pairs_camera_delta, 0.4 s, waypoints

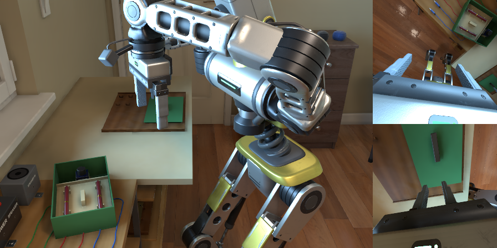R -113 -117 1493, 2 89 46, 100 -3 2, 34. L -73 -27 770, 1 89 46, -43 -41 80, 110. Base. Camera 698, -2 -89 -46

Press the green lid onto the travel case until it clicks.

R: position x=+18 y=-8 z=+82 rotation rx=+0.4 ry=+0.2 rz=+0.1 | L: position x=+0 y=-1 z=+0 rotation rx=-0.1 ry=+0.0 rz=+0.0 | base forward=+0 left=+0 turn_left=+0.0
